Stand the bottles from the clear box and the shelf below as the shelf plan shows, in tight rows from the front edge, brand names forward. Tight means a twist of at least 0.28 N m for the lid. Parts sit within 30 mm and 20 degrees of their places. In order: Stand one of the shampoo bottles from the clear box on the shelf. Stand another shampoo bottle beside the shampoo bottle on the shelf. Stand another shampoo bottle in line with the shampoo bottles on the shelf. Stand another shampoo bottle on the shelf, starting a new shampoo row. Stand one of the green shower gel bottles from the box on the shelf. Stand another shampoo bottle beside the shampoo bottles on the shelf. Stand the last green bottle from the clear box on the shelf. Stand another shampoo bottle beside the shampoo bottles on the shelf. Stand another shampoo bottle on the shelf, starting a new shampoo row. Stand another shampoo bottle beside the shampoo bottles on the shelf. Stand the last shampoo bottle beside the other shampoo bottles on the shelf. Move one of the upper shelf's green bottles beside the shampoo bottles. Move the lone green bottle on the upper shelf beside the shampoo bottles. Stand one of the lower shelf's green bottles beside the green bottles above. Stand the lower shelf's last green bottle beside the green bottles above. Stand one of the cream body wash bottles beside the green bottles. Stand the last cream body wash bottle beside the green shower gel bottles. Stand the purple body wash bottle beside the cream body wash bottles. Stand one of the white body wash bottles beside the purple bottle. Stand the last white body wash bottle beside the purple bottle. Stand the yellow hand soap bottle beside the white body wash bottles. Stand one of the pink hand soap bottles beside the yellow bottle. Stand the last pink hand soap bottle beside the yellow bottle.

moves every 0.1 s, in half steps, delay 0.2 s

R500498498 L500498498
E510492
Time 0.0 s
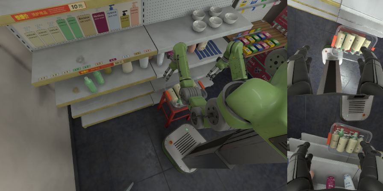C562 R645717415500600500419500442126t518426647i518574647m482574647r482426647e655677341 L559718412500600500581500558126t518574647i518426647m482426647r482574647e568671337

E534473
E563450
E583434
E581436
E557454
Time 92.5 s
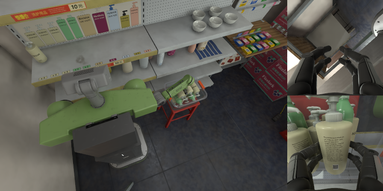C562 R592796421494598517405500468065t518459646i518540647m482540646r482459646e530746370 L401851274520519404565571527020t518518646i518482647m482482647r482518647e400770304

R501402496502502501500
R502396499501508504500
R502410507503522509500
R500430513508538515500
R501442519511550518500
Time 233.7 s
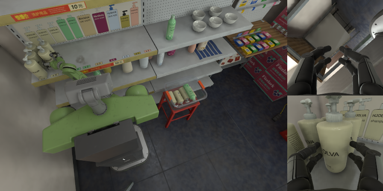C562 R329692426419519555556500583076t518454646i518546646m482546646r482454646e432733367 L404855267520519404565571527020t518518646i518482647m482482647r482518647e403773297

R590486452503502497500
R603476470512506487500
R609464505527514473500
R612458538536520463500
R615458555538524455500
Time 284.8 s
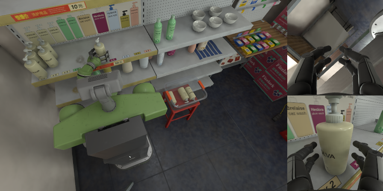C562 R421692443525518595597500474094t518445647i518555647m482555647r482445647e460729360 L414855271520519404565571527020t518518646i518482647m482482647r482518647e413774301

R502500501
R504500499
Re476540512
R504500499
hold
hold
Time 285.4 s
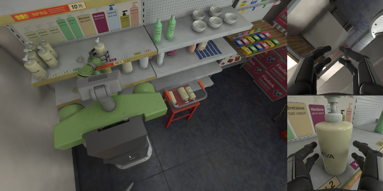C562 R421692443525518595597500475094t518445647i518555647m482555647r482445647e461729360 L414855271520519404565571527020t518518646i518482647m482482647r482518647e413774301

Rt500504500i500497500m500497500r500502500
Rt500506500i500495500m500495500r500504500
Rm500495500
Ri500495500m500495500r500504500
Ri500495500m500495500r500504500
Rt500501500i500495500m500495500r500504500
Rt500502500i500495500m500495500r500504500
Rt500503500i500495500m500495500r500505500
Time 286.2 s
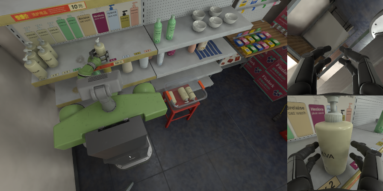C562 R421692443525518595597500475080t518451647i518546647m482546646r482451647e461729360 L414855271520519404565571527020t518518646i518482647m482482647r482518647e413774301

Rt500504500i500495500m500495500
Ri500495500m500495500r500505500
Rt500504500i500495500m500495500r500505500
Rt500505500i500500499m500501500r500500499
Rt500505500i500501500m500501500
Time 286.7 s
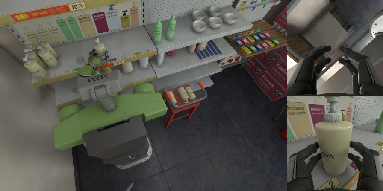C562 R421692443525518595597500475069t518457647i518542646m482542647r482456646e461729360 L414855271520519404565571527020t518518646i518482647m482482647r482518647e413774301

Rt500508500i500486499m500486499r500513499
Rt500517497i500471494m500471494r500527496
Rt500525495i500461489m500460489r500537491
Rm500462489
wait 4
R504498495
hold
hold
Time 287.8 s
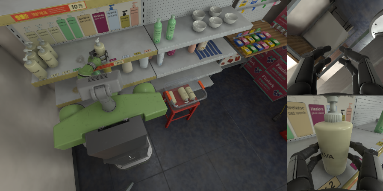C562 R421692443525518595597500475064t518458647i518539646m482539646r482458646e461729360 L414855271520519404565571527020t518518646i518482647m482482647r482518647e413774301

hold
R501488498
R499476498502498501500
R487458496499492502500
R468446495498482501500
R439438488496466501500
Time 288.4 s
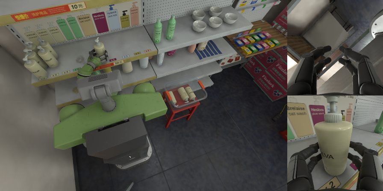C562 R420690443524518596597500476064t518458647i518539646m482539646r482458646e459727360 L414855271520519404565571527020t518518646i518482647m482482647r482518647e413774301

R414442481494452500500
R402448471492444500500
R398460463492442498500
R403474454492440498500
R410488446492440498500
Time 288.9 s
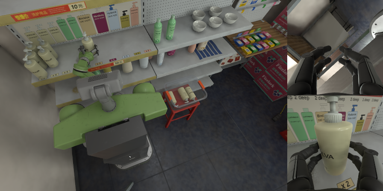C562 R399677439488524596599499512064t518458647i518539646m482539646r482458646e455718360 L414855271520519404565571527020t518518646i518482647m482482647r482518647e413774301

R420504439494440498500
R428514435496440499500
R431524431500440500500
R434526428503440503500
R434526422504440507500
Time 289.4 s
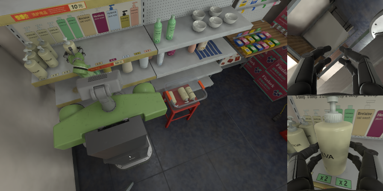C562 R375677424443529576580498560064t518458647i518539646m482539646r482458646e458719359 L414855271520519404565571527020t518518646i518482647m482482647r482518647e413774301

R434524420505442512500
R441520426506450516500
R454514438504460516500
R476504462501476511500
R494500484
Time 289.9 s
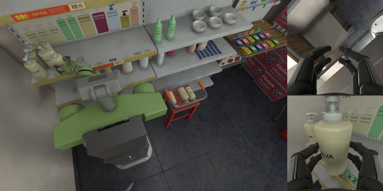C562 R357684404411520542543499590064t518458647i518539646m482539646r482458646e462727358 L414855271520519404565571527020t518518646i518482647m482482647r482518647e413774301

hold
hold
hold
R489500503
R472506508
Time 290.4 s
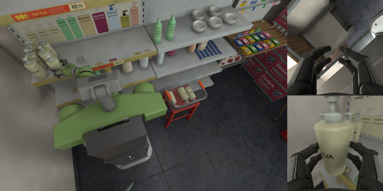C562 R354685401408518536536501593064t518458647i518539646m482539646r482458646e462728358 L414855271520519404565571527020t518518646i518482647m482482647r482518647e413774301

R460510515502498501500
R453510517
R451512519
R453512519
R457508517
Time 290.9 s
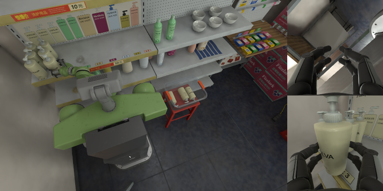C562 R344688405408518535535500594064t518458647i518539646m482539646r482458646e456726361 L414855271520519404565571527020t518518646i518482647m482482647r482518647e413774301

R465504512
R474504509
R484504506
R493506502
R500506500
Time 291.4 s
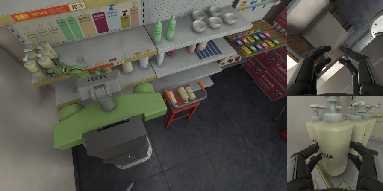C562 R334691409408518535535500594064t518458647i518539646m482539646r482458646e451723363 L414855271520519404565571527020t518518646i518482647m482482647r482518647e413774301

hold
hold
R502500499t500513498i500481497m500481497r500519498
Rt500499500i500499500m500499500r500500501
Ri500501500m500501500r500499500
